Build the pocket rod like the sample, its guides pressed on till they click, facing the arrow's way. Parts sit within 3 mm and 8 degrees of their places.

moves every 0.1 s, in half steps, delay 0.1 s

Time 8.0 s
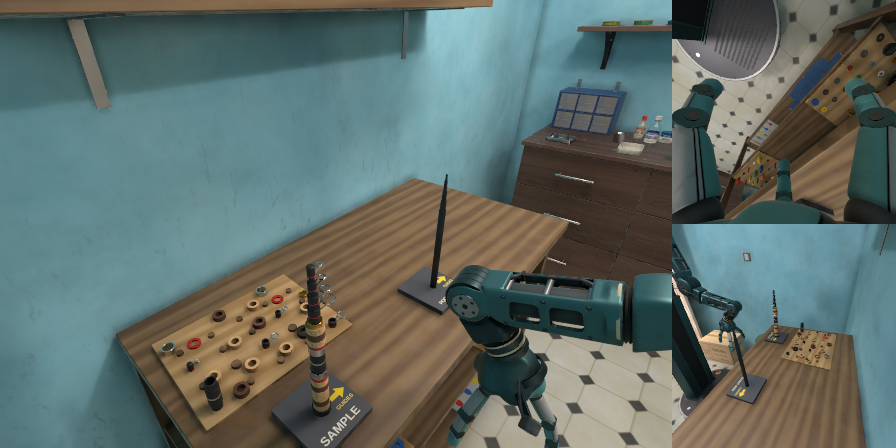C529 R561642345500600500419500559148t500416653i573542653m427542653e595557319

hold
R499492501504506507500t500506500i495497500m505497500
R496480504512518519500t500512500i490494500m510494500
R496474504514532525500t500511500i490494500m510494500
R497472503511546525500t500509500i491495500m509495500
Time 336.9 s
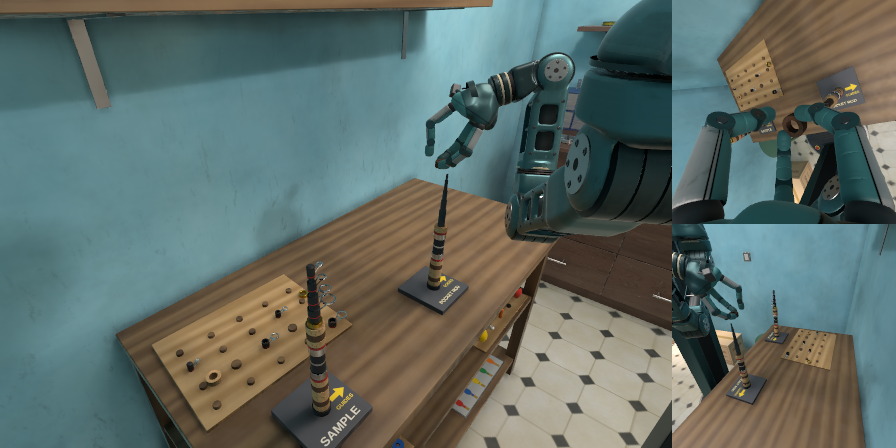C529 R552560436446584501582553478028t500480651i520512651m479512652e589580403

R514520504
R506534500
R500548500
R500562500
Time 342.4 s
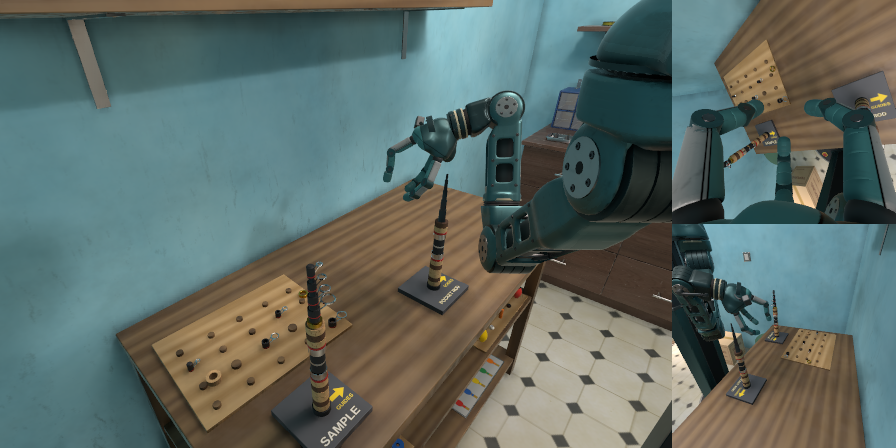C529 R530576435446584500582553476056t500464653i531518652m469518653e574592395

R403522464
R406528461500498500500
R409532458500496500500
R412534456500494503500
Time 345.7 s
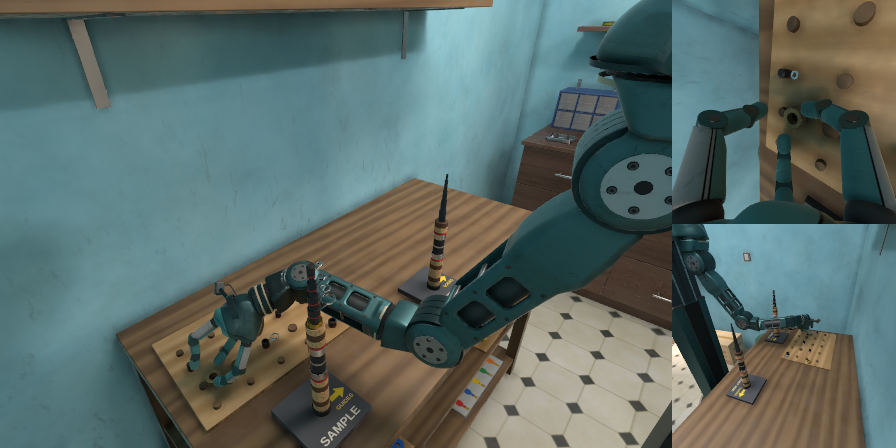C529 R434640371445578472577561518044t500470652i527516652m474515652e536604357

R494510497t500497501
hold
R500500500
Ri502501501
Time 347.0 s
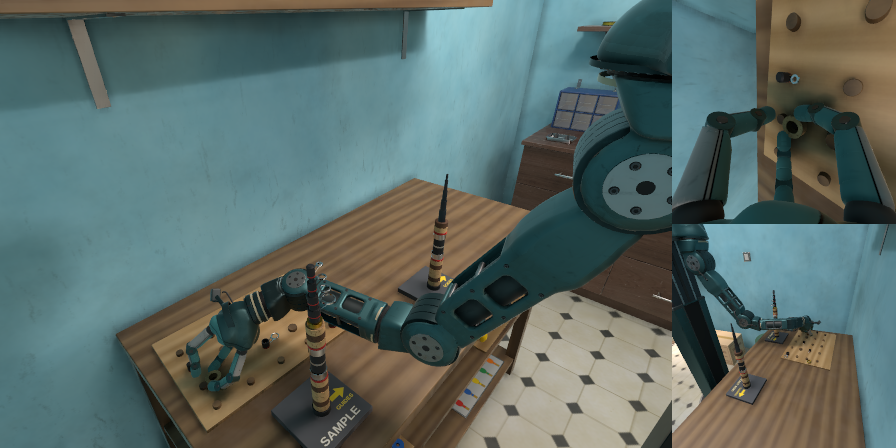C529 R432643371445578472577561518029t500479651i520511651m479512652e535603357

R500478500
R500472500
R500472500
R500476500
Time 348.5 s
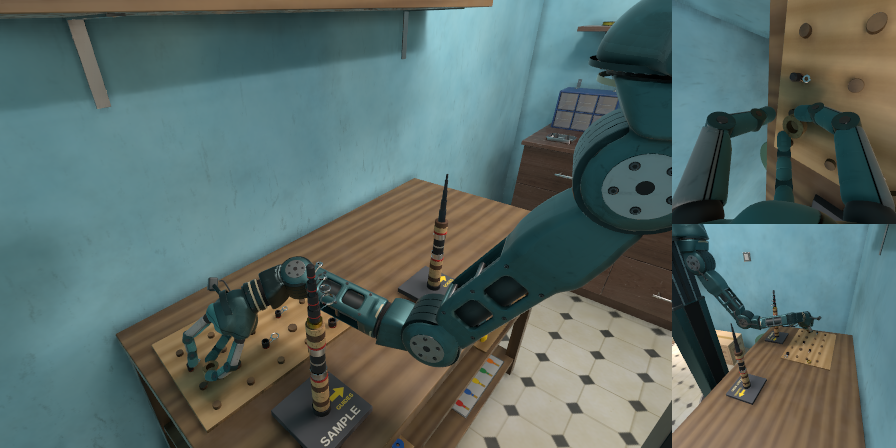C529 R432636371445578472577561518029t500480651i520512651m479512652e535604357

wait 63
R508484506
R519466515
R530454527
R538448536499502499500
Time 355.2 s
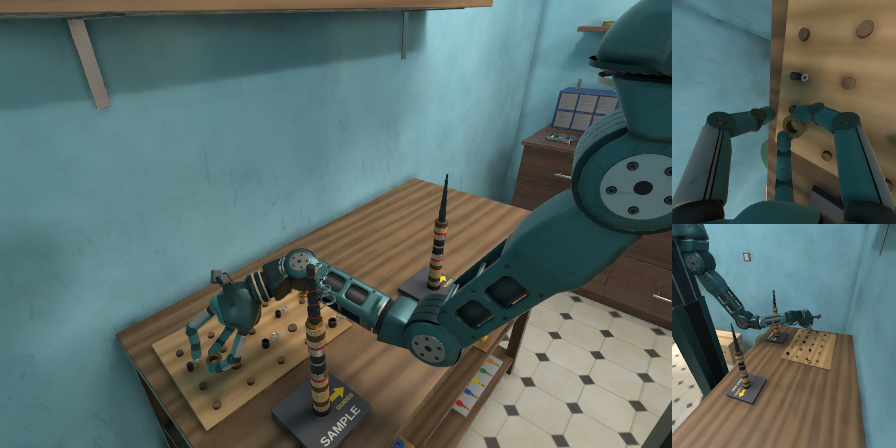C529 R436630374445578472577561518029t500480651i520512651m479512652e537604358

R547442544500506500500
R555438550500508500500
R564438553500510500500
R568440555500510500500
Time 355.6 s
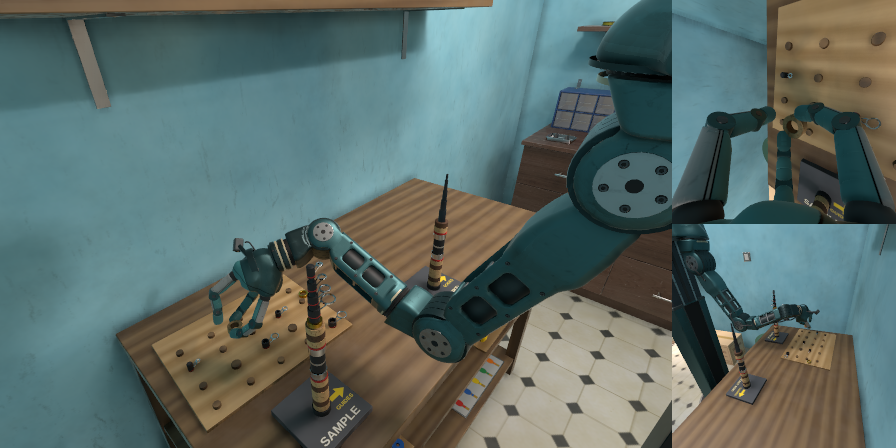C529 R446619383443578474578561514029t500480651i520512651m479512652e541605360

R568442555501510499500
R569442553501512499500
R572444553501512499500
R574446552501510499500
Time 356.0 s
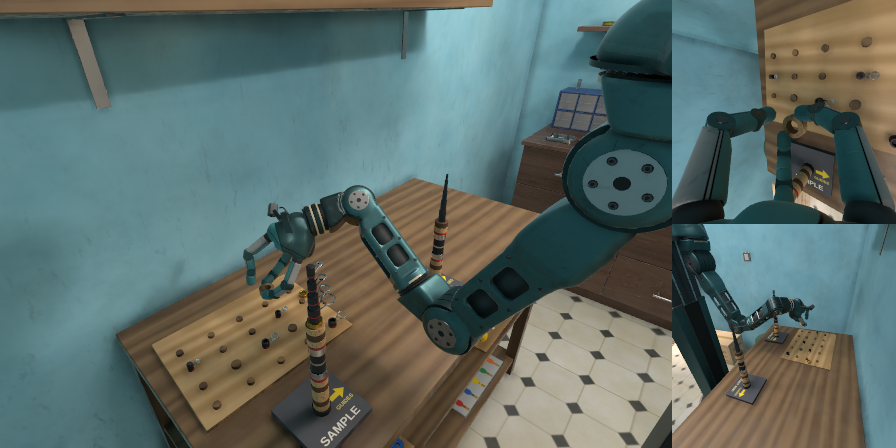C529 R461606395441578480579561508029t500480651i520512651m479512652e546606365

R574446549500510500500
R577448549499512499500
R578448548500512497500
R580448547501510499500
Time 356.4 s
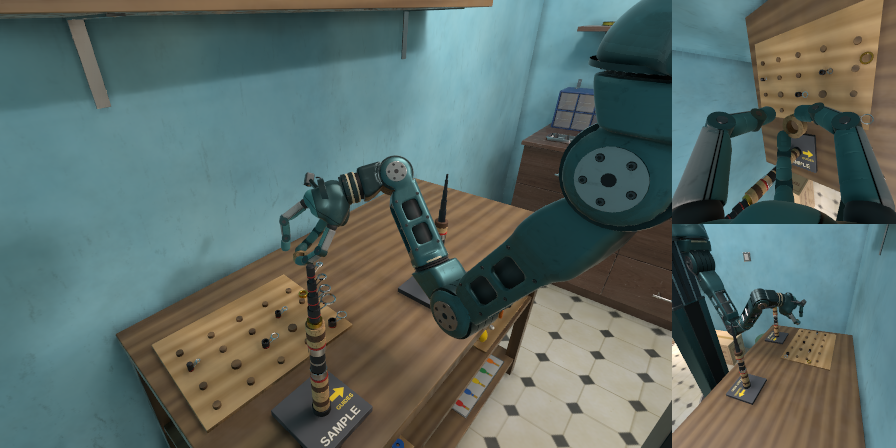C529 R480593407440579487580560500029t500480651i520512651m479512652e552604373

R581450545501510499500
R583452544501512499500
R583452541501512499500
R583452541499510499500
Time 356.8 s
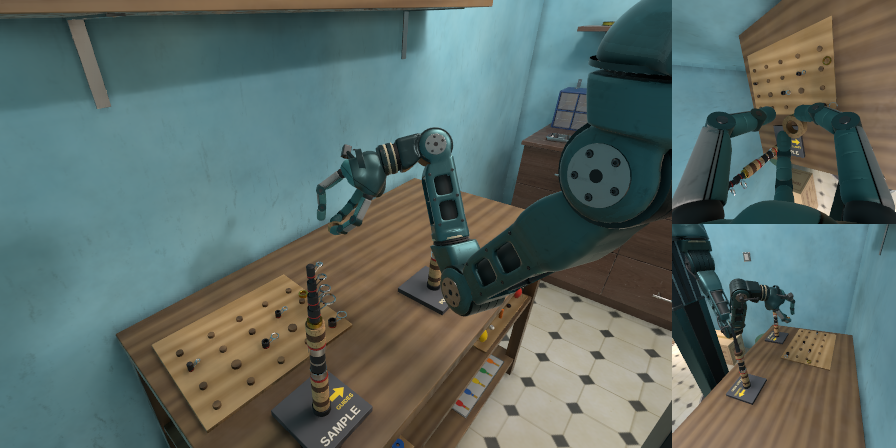C529 R496583416439579492580560495029t500480651i520512651m479512652e556601380

R584452540499510499500
R587454540501512499500
R589456539501512499500
R589458536501510499500
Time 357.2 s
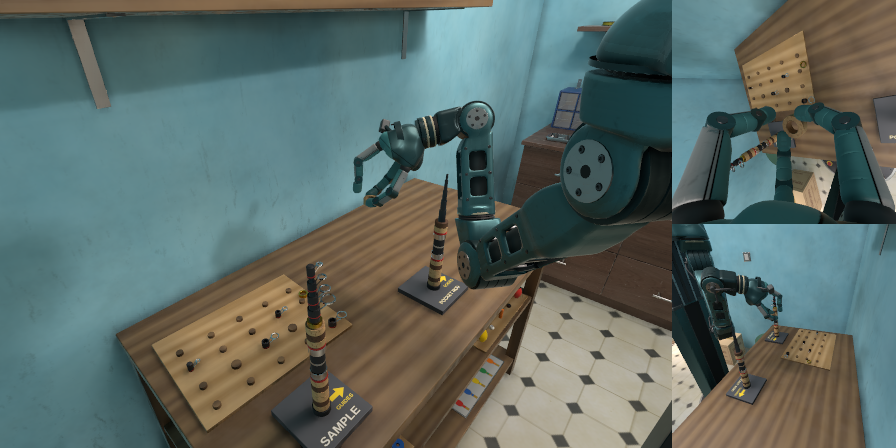C529 R515573425439579498579560488029t500480651i520512651m479512652e566596390

R590460532501510499500
R592462530501512499500
R589464530499510499500
R585470529499508499500
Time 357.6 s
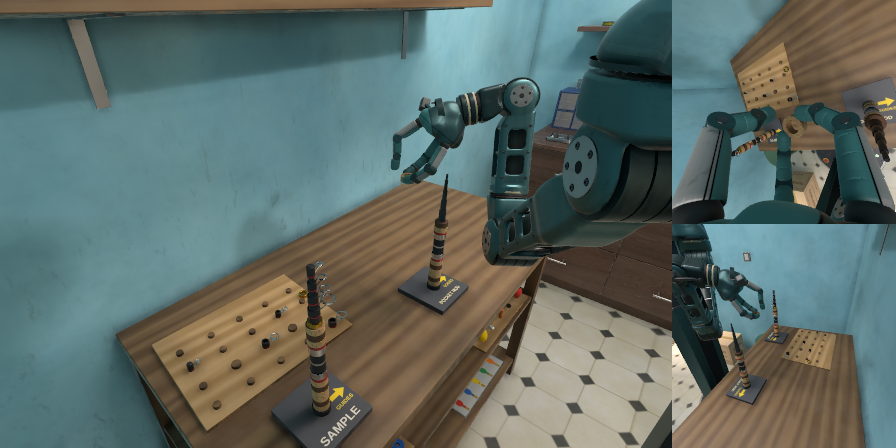C529 R537563433440580503578560481029t500480651i520512651m479512652e581587399

R574478522
R563484516501504499500
R548494511
R535504509
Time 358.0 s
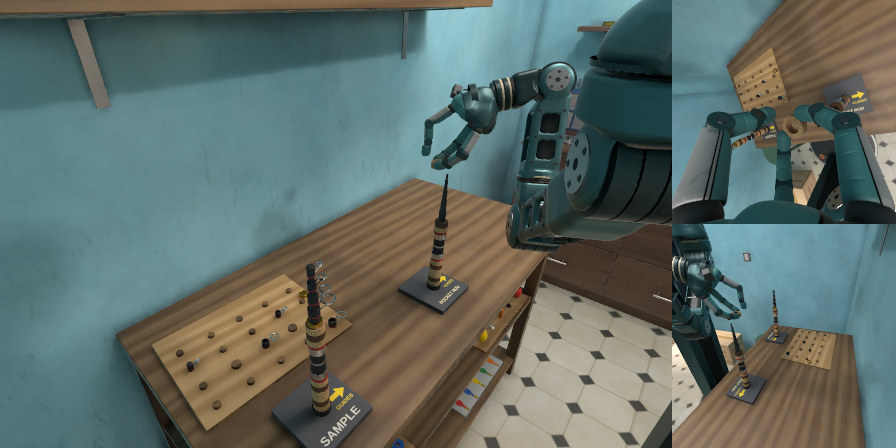C529 R550560437440580505578559479029t500480651i520512651m479512652e589583400

R522512507
R513520502
R506534500
R503548500
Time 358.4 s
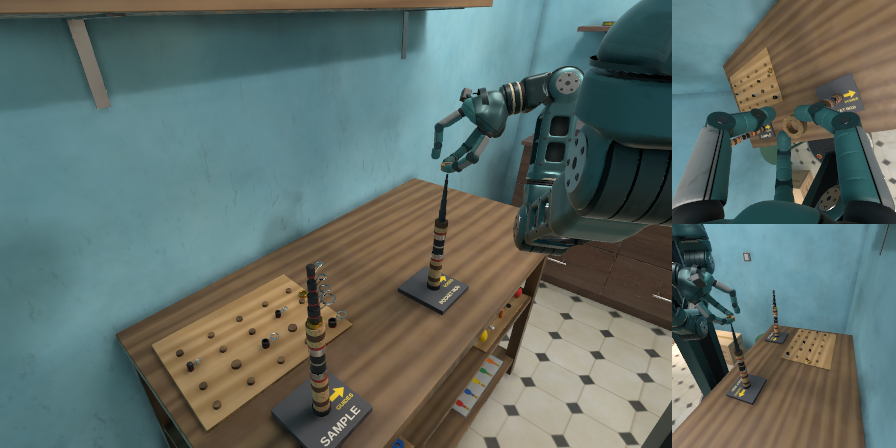C529 R555565438440580505578559479029t500480651i520512651m479512652e592585398

R500556500
R500558500
R499548501
R500536500
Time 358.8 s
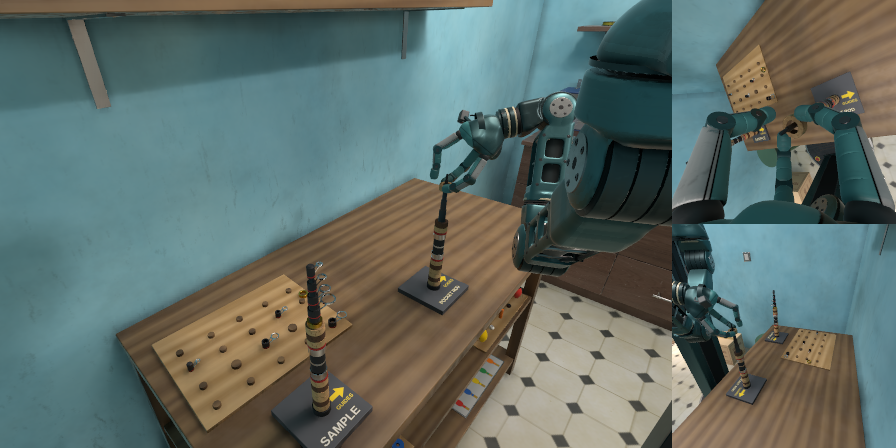C529 R555575438440580505578559479029t500480651i520512651m479512652e591591393

R499518499
R500506500
R500500500
hold
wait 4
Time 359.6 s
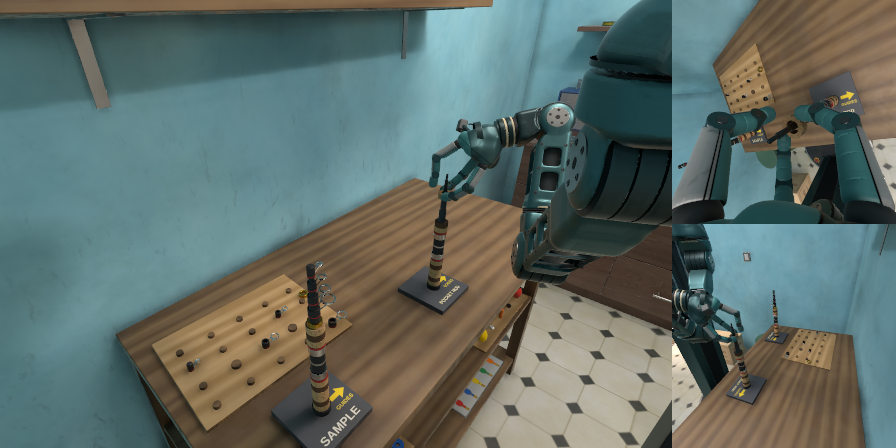C529 R555579438441580505578559479029t500480651i520512651m479512652e590593390

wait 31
R500504500
R500506500497502500500
R499508499
R497510500
R500512500
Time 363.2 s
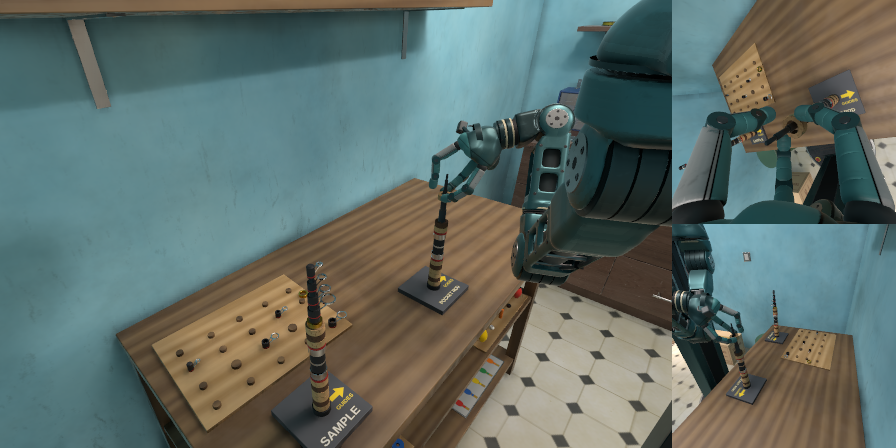C529 R555580438441580505578559478029t500480651i520512651m479512652e589594390

R500510500
R500510500
R500512500
R500512500
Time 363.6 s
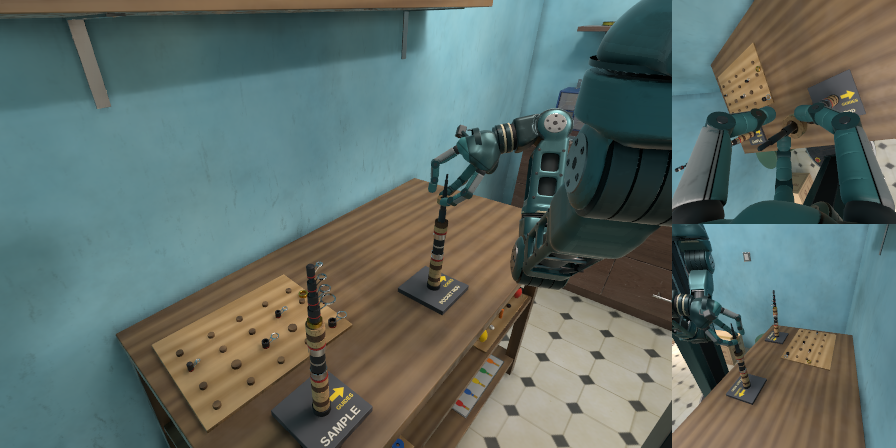C529 R555582438441580505578559478029t500480651i520512651m479512652e589595388

R500510500
R500510500
R500510500
R500510500497500500500
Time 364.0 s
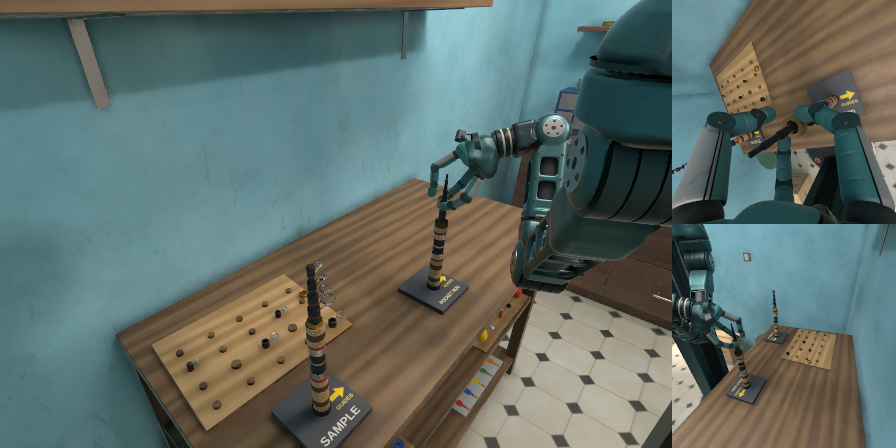C529 R555585438441580505578559478029t500480651i520512651m479512652e588596387

R500510500
R500512500
R500512500
R500510500499500501500
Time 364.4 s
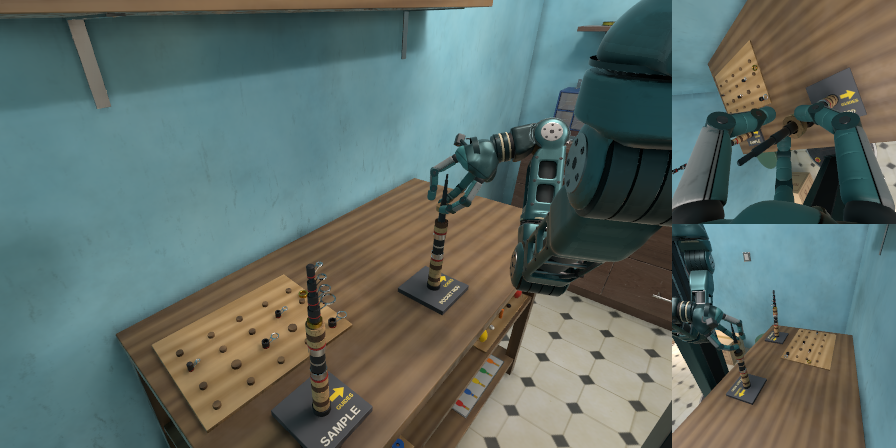C529 R555588438441580504578558477029t500480651i520512651m479512652e588597386

R500510500
R500510500
R500510500
R500510500
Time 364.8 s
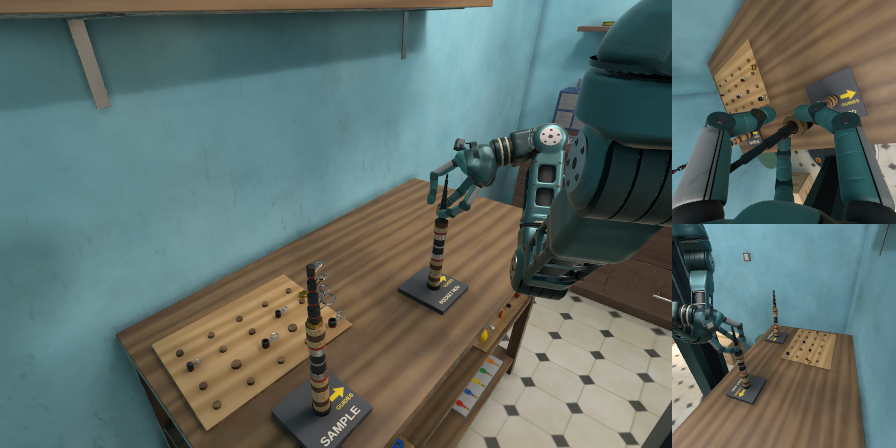C529 R555589438440580503577559477029t500480651i520512651m479512652e588598385

R500512500497500500500
R500512500
R500510500
R500510500
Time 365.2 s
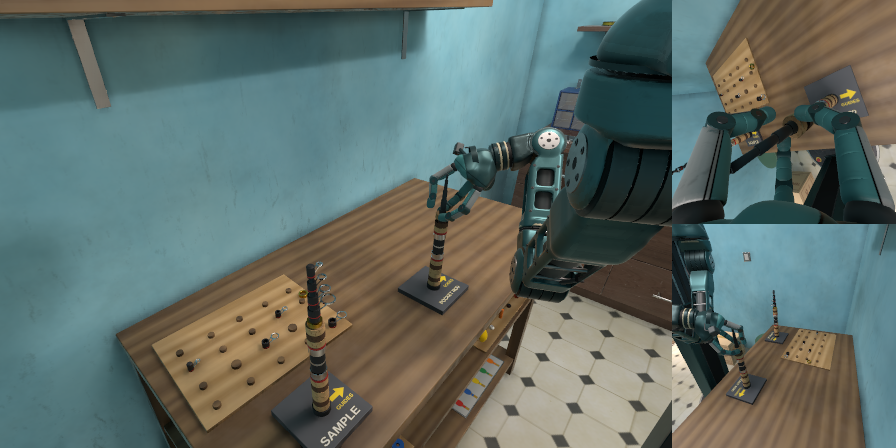C529 R555592438440580502577559476029t500480651i520512651m479512652e588598384

R500510500
hold
hold
hold
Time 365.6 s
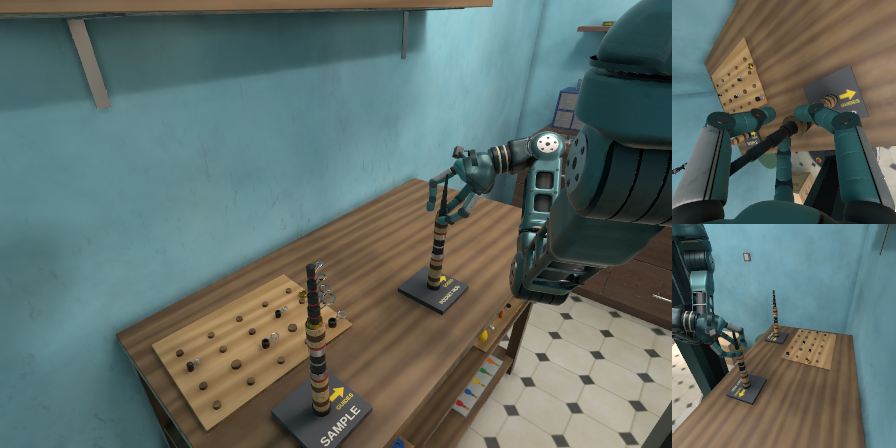C529 R555594438440580502578558476029t500480651i520511651m479512652e587599383

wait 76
R500500500t500499500i497498499m504498498
R500498500t500496501i501500500m501500499
Rt500492502i504503501m497502501
R500496500t500492502i506503501m496502501
R501488499i505503501m496503501
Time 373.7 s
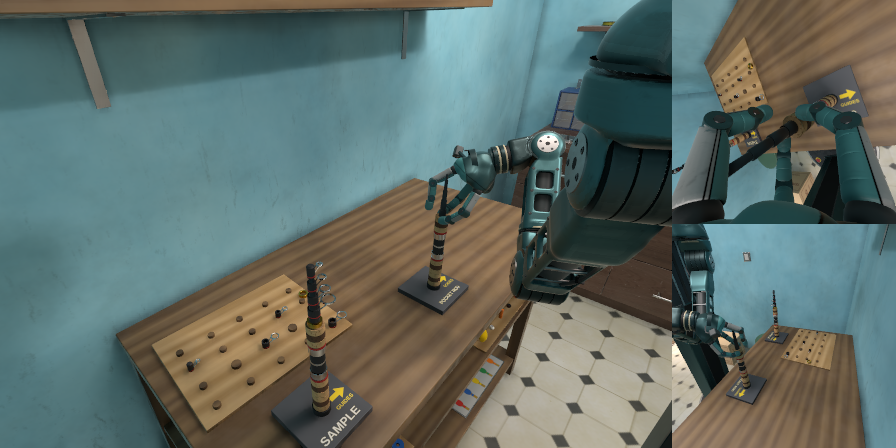C529 R555593438440580502578558476035t500474652i522513652m477513652e587599383

R503476500
R506460500t500499500i501501500m499501500
R510446502
R513438502
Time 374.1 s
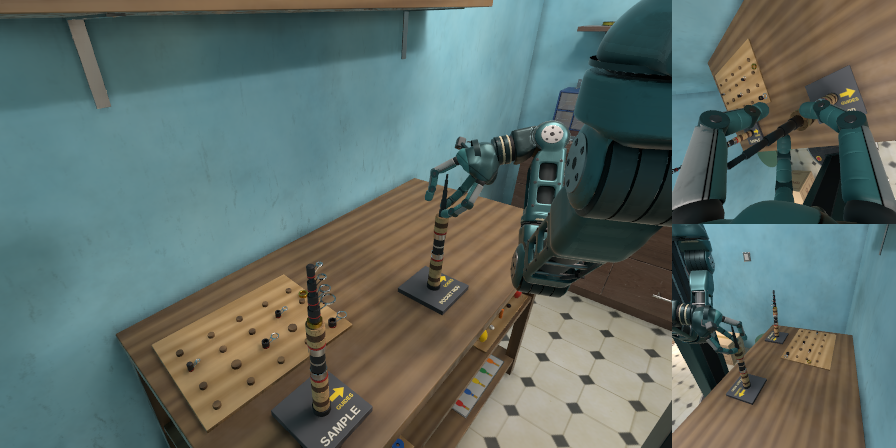C529 R556587438440580502578558476043t500470653i526515652m474515653e588597386

R513434502
R513434502501500499500
R511436503506500497500
R510440508517502495500
